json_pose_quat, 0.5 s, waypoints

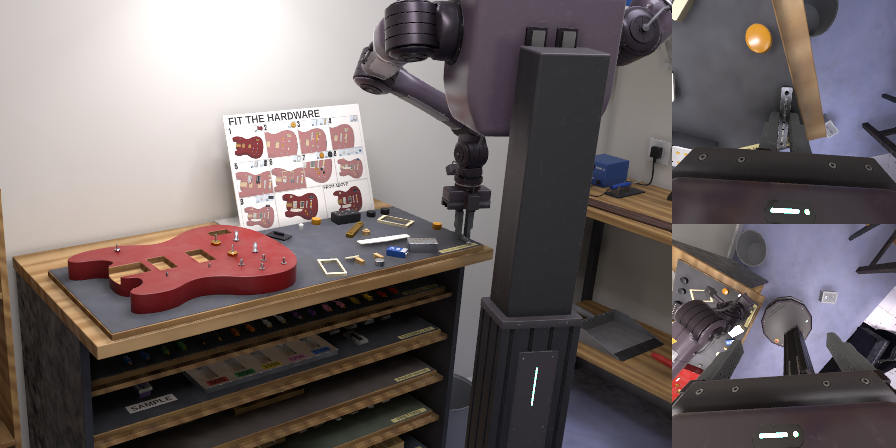R 305 -193 438, 0 1 -100, -51 -86 -1, 110. L 385 -45 29, 0 0 -100, 6 -100 0, 12. Base. Camera -1466 696 714, 92 -21 -32, -20 -98 5
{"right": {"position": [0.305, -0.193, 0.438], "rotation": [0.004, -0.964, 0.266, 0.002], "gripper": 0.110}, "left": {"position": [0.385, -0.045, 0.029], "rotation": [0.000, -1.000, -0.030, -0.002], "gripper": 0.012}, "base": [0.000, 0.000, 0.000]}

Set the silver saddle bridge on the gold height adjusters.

{"right": {"rotation": [0.003, -0.964, 0.266, 0.002]}, "left": {"position": [0.385, -0.044, 0.056], "rotation": [-0.001, -1.000, -0.030, 0.003], "gripper": 0.000}}
